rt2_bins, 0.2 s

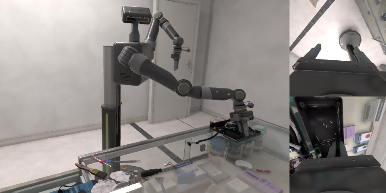R 760 -238 23, 26 -26 -93, 66 -65 37, 13. L 311 321 278, 0 0 -100, 0 -100 0, 110. Camera 490 -1335 478, -24 93 -26, 96 26 4

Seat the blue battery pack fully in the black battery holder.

0 126 130 133 128 128 128 225 128 128 128 128 128 128 0
